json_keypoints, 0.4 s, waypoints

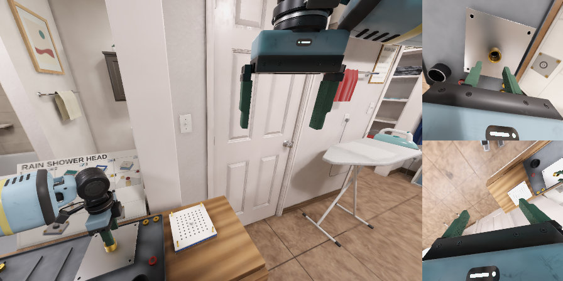R 418 -106 487, 0 0 -100, 0 100 0, 110. L 494 344 82, 0 0 -100, 93 38 0, 46. Base. Camera 180 4 543, 93 3 -36, 3 -100 0
{"right": {"points": [417.7, -106.2, 607.1, 418.0, -170.9, 486.9, 418.0, -40.9, 487.3]}, "left": {"points": [493.0, 344.8, 201.7, 524.1, 356.8, 81.8, 463.1, 331.9, 81.6]}, "base": [0.0, 0.0, 0.000]}

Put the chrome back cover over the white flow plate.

{"right": {"points": [418.3, -106.7, 606.9, 418.6, -171.4, 486.8, 418.5, -41.4, 487.1]}, "left": {"points": [488.2, 358.4, 196.8, 518.8, 370.8, 76.8, 457.7, 346.4, 76.8]}}
